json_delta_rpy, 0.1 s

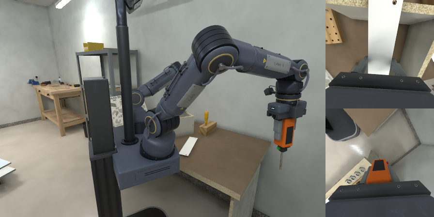R 422 -457 342, 7 -5 -100, 97 -22 8, 42. L 454 468 179, 0 0 -100, -6 -100 0, 65. Base. Camera -194 -764 597, 40 87 -27, 91 -42 -1

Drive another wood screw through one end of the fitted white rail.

{"right": {"position": {"x": 0.0, "y": -0.4, "z": -0.1}, "grip": 0.29}, "left": {"position": {"x": -0.1, "y": -0.4, "z": -1.6}, "grip": 0.50}}
